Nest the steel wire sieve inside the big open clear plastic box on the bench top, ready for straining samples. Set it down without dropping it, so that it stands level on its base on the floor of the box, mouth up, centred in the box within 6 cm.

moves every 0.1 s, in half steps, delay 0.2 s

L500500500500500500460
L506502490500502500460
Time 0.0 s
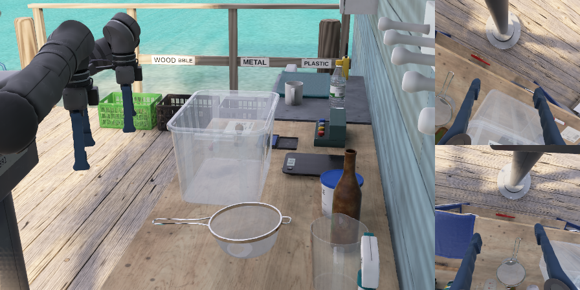C521 R421612533500600500489500599124e413562451 L436619609500600500489500599124e421578688

L514504476500502500460
L526508452500506500500
L536512432498508500500
L546516414498510500460
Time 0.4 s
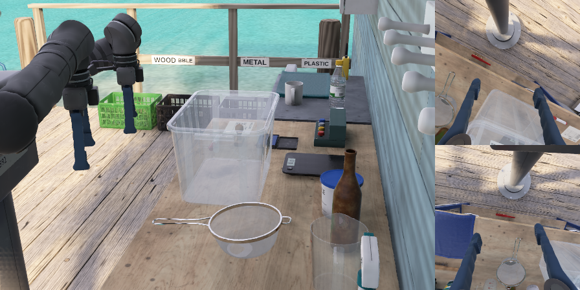C521 R421612533500600500489500599124e413562451 L439620605500600500490500600111e424578684

L554518402498512500475
L560522394498514500500
L562524392496514498500
L564526392496514498500
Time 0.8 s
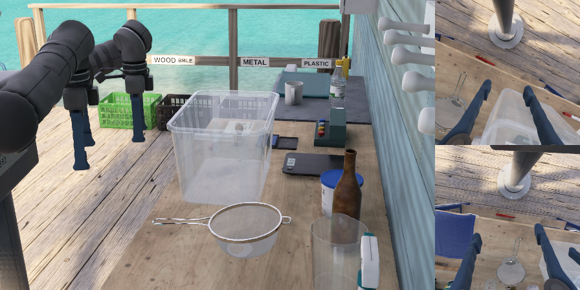C521 R421612533500600500489500599124e413562451 L448622589499600499497501600060e435577670

L566526392496514498500e544514402
L568530394496514498500
L568532396496514498500
L568536398496514498500
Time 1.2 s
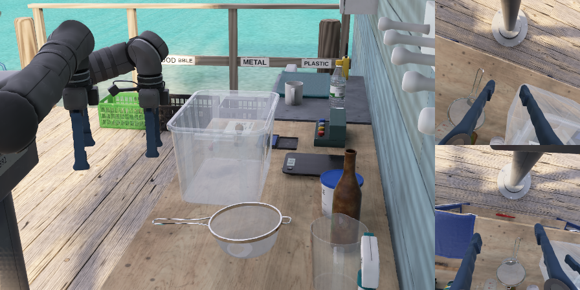C521 R421612533500600500489500599124e413562451 L459627570498600498506502600060e444579652

L568540400496516498500
L568548402496516498500
L568558408496514498500
L560562422496512498500
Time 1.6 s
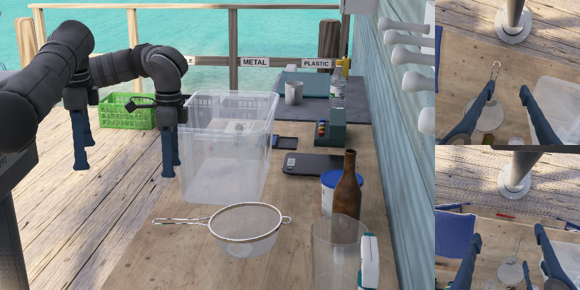C521 R421612533500600500489500599124e413562451 L471634553498600497515504599060e448581634

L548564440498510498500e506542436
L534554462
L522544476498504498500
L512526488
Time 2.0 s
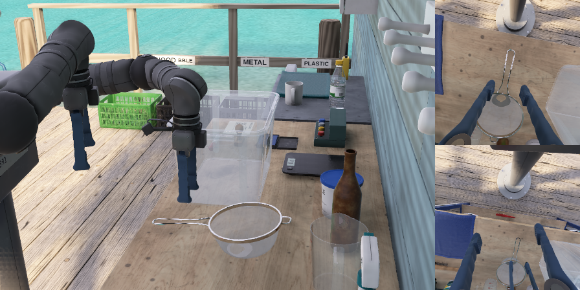C521 R421612533500600500489500599124e413562451 L480645541498600496521504598060e450587621

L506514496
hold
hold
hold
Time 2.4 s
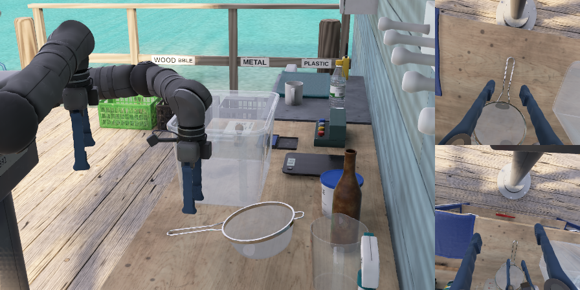C521 R421612533500600500489500599124e413562451 L482648540498600495522505597060e450589619

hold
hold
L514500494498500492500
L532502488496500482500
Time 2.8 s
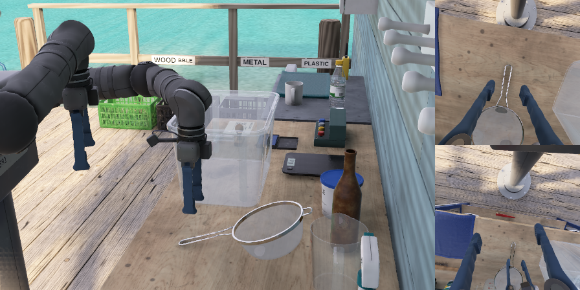C521 R421612533500600500489500599124e413562451 L482648540499600495522505597060e450589620

L554510480492500470500
L568524474492500464500
L560558478492500468500
L542588482494502476500e502566502
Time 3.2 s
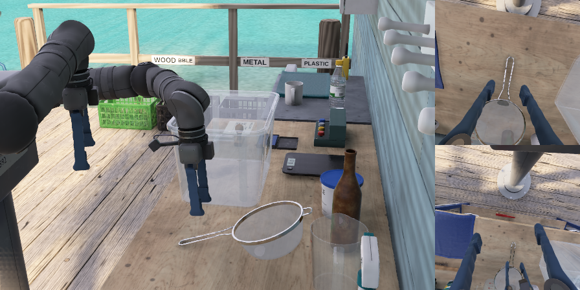C521 R421612533500600500489500599124e413562451 L490650537513599492523505597060e450591620

L522598492e500572504
L510588496
L504564500
L500544500
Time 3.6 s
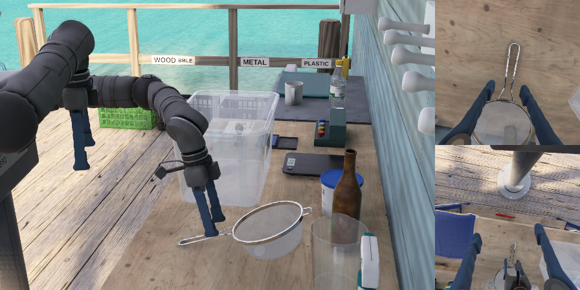C521 R421612533500600500489500599124e413562451 L495665535523597490524505597060e450602620

L500524500
hold
hold
hold
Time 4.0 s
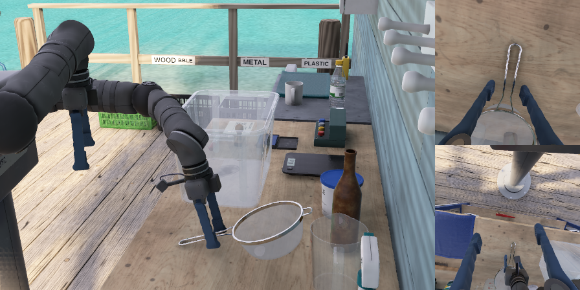C521 R421612533500600500489500599124e413562451 L496670535524596489524505597060e450604620

Le500494500
Le502472498
Le502450496
Le500434494
Le498430490
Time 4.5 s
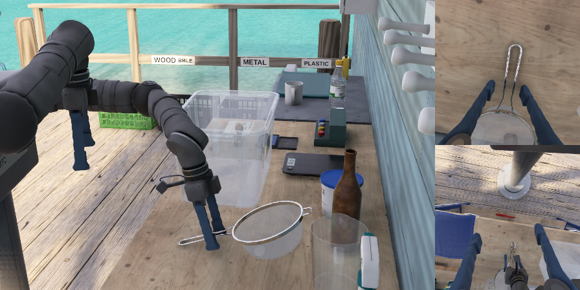C521 R422612533500600500489500599124e413562451 L495671535523597489524505597060e450601619

Le496432486
hold
hold
hold
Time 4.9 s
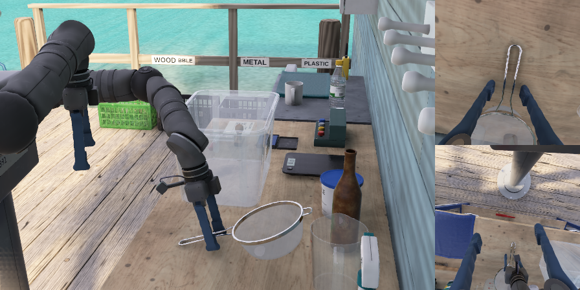C521 R421612533500600500489500599124e413562451 L495671535524597489524505597060e450589617

hold
hold
L508500500
L514500500500498500500
L516502498
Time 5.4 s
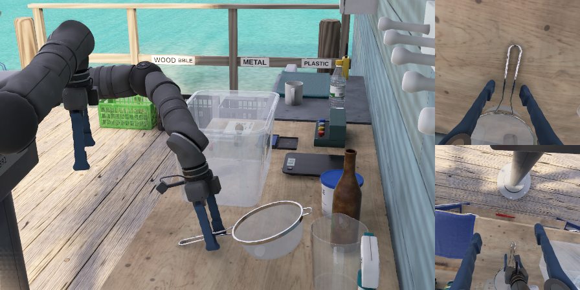C521 R421612533500600500489500599124e413562451 L495671535523597489524505597060e450589617

L512502498
hold
hold
hold
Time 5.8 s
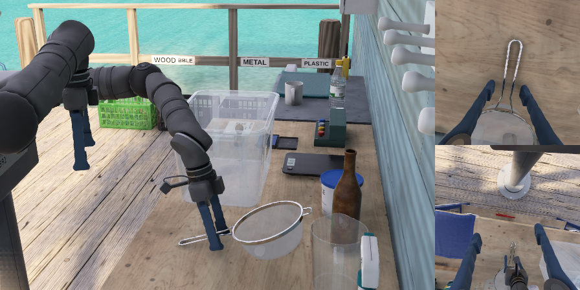C521 R421612533500600500489500599124e413562451 L498671535523597490523505597060e450590616

L500500500500500500460
L500500500500500500460
L500500500500500500460
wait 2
L500500500500500500460
L500500500500500500480
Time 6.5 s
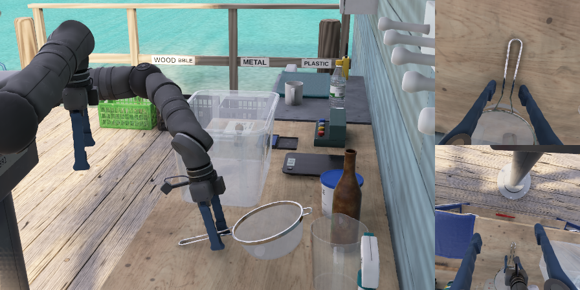C521 R421612533500600500489500599124e413562451 L498671535523597490523505597031e450590616

hold
L500498500
L500484500
L500464500
L500436500
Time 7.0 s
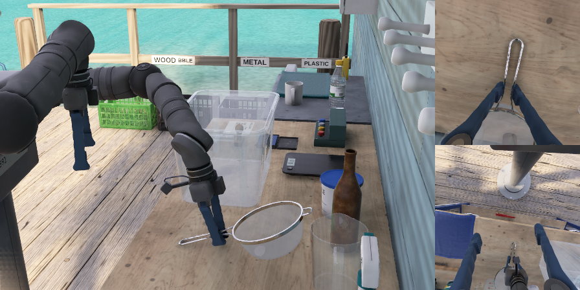C521 R421612533500600500489500599124e413562451 L498671535523597490523505597017e450589616

L500412504500498498500
L500390508500496500500
L500374510
L500366514498494502500
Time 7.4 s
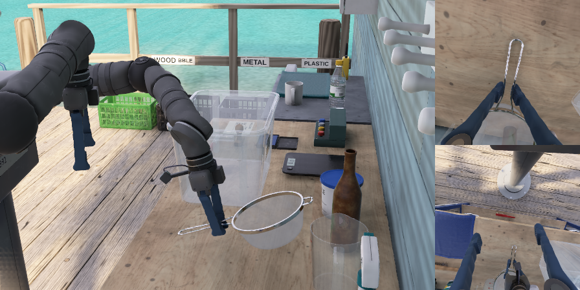C521 R421612533500600500489500599124e413562451 L498657535524597490522505597017e449581617

L498364516498492502500
L498366520498490502500
L498366524500488502500
L498368534500486504500
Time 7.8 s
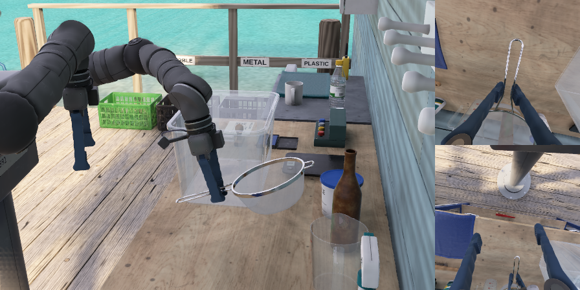C521 R421612533500600500489500599124e413562451 L498637538523597490518506598017e445568619

L498372544498482506500
L498382562496474506500
L496396580496466508500
L494416596498462510500
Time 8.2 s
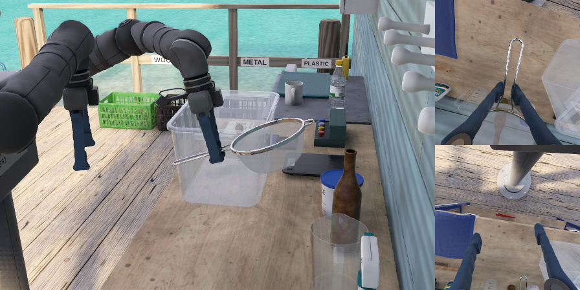C521 R421612533500600500489500599124e413562451 L497614544521597491509508599017e441556622

L494438608498458512500
L494460612498456512500
L494474616498454512500
L494486616498454510500
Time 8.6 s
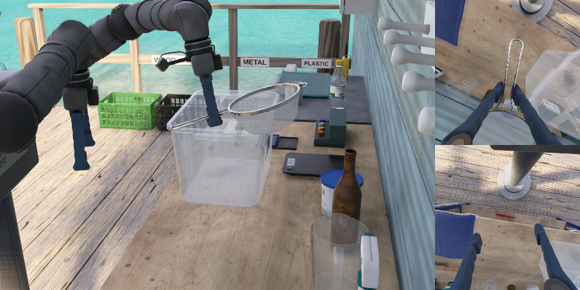C521 R421612533500600500489500599124e413562451 L496600561517598493485510598017e436549633

L494490618500456510500
L493496622500456510500
L491498624500456510500
L491502628502454510500
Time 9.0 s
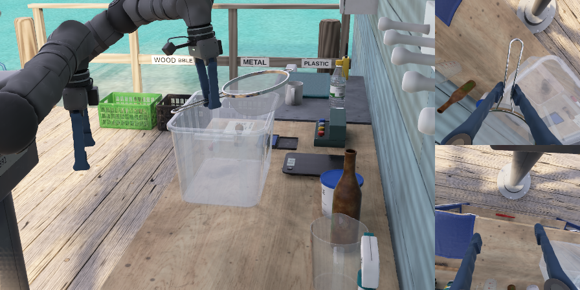C521 R421612533500600500489500599124e413562451 L495597581512599495458509590017e432548647

L491504628502456510500
L494504616502460508500
L496506600502466508500
L496506576504474506500
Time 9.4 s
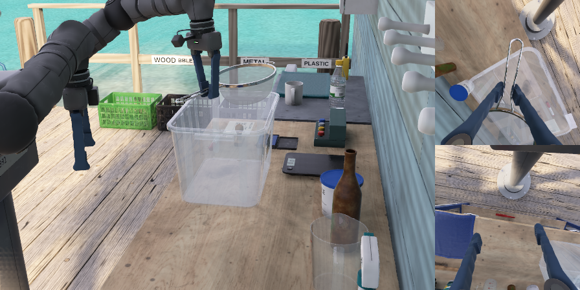C521 R421612533500600500489500599124e413562451 L494597604507600497434506575017e427549661

L498504554504482504500
L498502530
hold
hold
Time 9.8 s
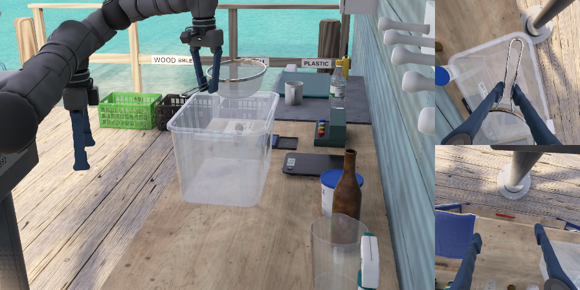C521 R421612533500600500489500599124e413562451 L493598617503600499423503564017e425550666

L500500500
hold
L500502500
L500516500
L500534500
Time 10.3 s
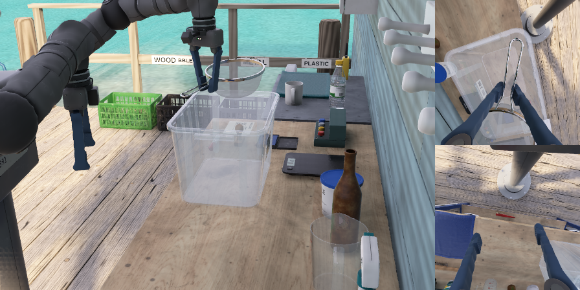C521 R421612533500600500489500599124e413562451 L493599617503600500423502564017e424550666

L502558500
L502578500
L502598500
L500610500
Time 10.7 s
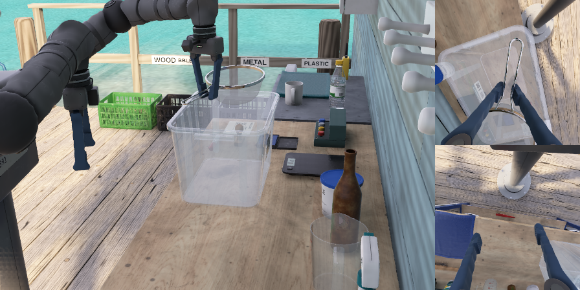C521 R421612533500600500489500599124e413562451 L493607617503600500423502564017e426554668

L500616500
L500618498
L500618500
L500618500
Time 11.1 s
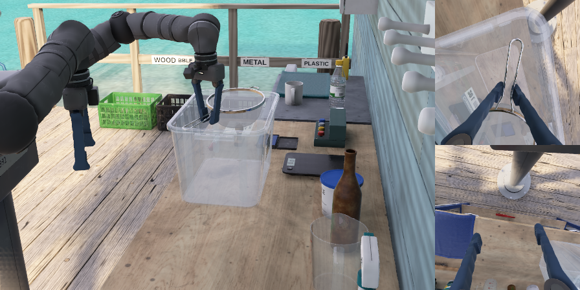C521 R421612533500600500489500599124e413562451 L493627617503600500423502564017e429564673

L500616500
L500614500
L500602500
L498588500
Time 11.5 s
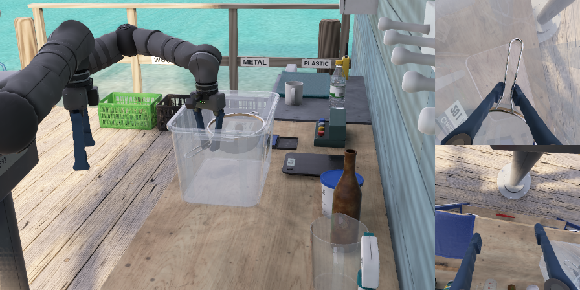C521 R421612533500600500489500599124e413562451 L493651617503600500423502564017e431574675

L500568500
L500552500
L500534500
L500520500
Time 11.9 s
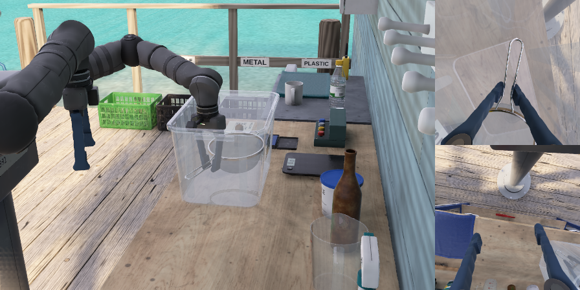C521 R421612533500600500489500599124e413562451 L493662617503600500423502564017e433581675

L500510500
hold
hold
L500500500500500500533
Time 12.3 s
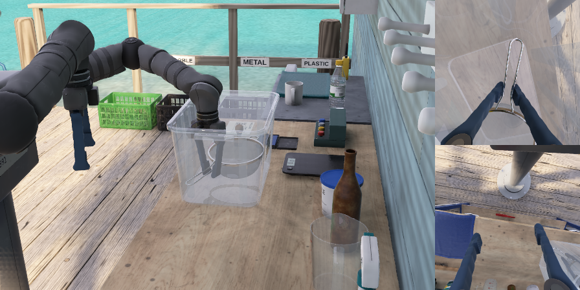C521 R421612533500600500489500599124e413562451 L493664617503600500423503564017e433582675

hold
hold
hold
hold
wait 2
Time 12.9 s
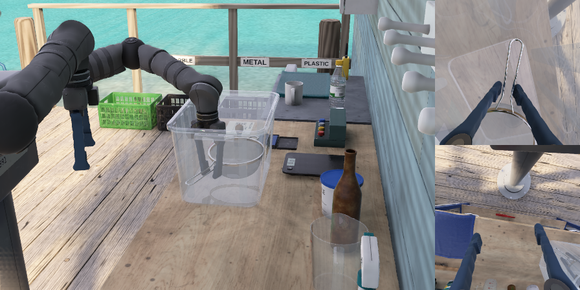C521 R421612533500600500489500599124e413562451 L493664617503600500423503564050e433582675

hold
L500498500
L500486500
L500470500
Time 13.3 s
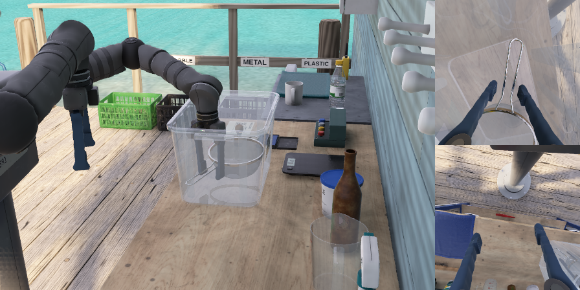C521 R421612533500600500489500599124e413562451 L493664617503600500423502564050e433582675

L500444500
L498424500
L500402500
L500388500
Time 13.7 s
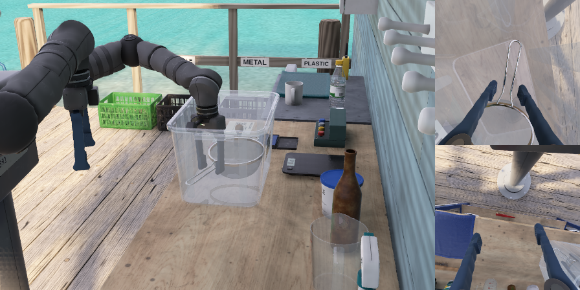C521 R421612533500600500489500599124e413562451 L493656617503600500423503564050e432578675

L500380500
L500378500
L498378500
L496378500
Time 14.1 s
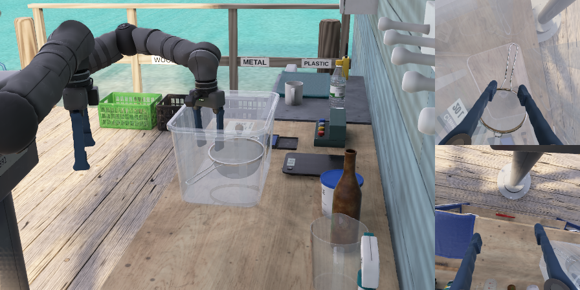C521 R421612533500600500489500599124e413562451 L493636617504600500423503564050e429569674

L486380500
L476384502
L464398502
L458416502
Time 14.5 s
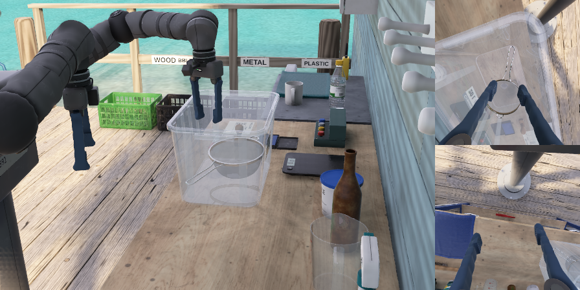C521 R421612533500600500489500599124e413562451 L491615617503600500423503564050e426558672

L460440502
L466460502
L478478502
hold
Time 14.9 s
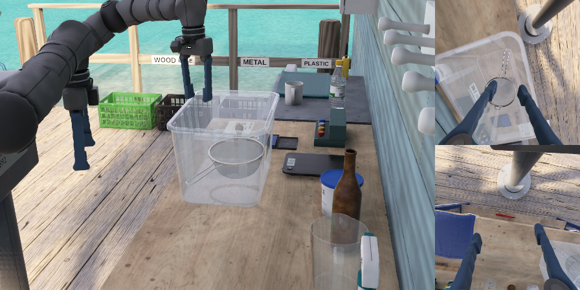C521 R421612533500600500489500599124e413562451 L484602618504600500423503564050e421552673

hold
hold
hold
hold
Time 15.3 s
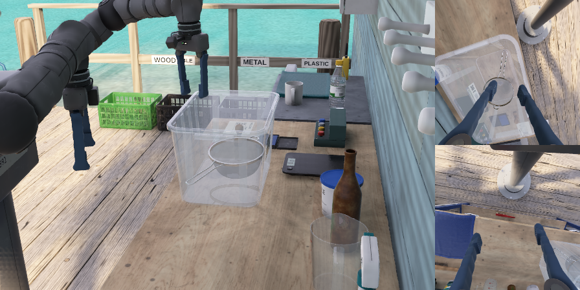C521 R421612533500600500489500599124e413562451 L483601618503600500423503564050e420551674

hold
hold
hold
hold
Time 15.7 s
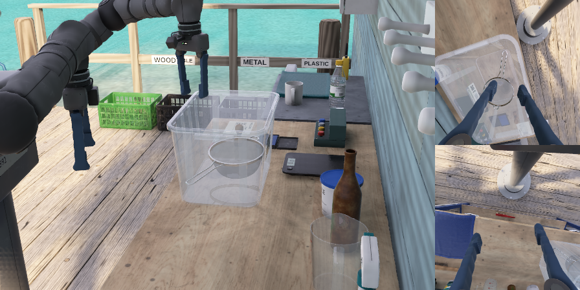C521 R421612533500600500489500599124e413562451 L483601618503600500423502564050e420551674

hold
hold
hold
hold
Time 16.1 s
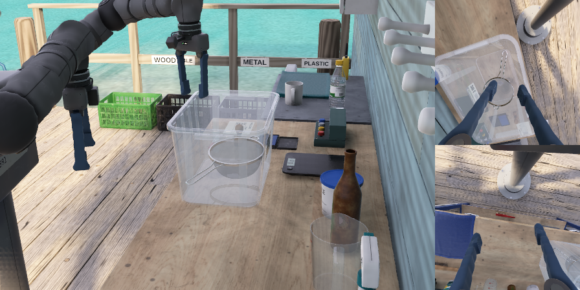C521 R421612533500600500489500599124e413562451 L483601618503600500423502564050e420551674

done
